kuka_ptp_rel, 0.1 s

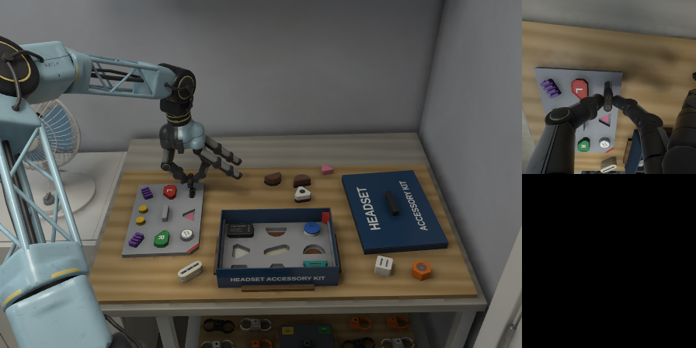R joints -20 58 -53 89 50 59 54, 786 -176 87, 0 -3 -100, -19 -98 3, 11, tips 0 -20 177, 30 127 155, 0 15 179, -30 128 154. Torso joints 535. Base. Camera -302 -151 943, 77 -15 -63, -22 -98 -3

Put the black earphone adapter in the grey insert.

PTP_REL {A1 -0.01, A2 0.60, A3 0.31, A4 0.08, A5 0.10, A6 -0.86, A7 0.07}
GRIP(0.0)
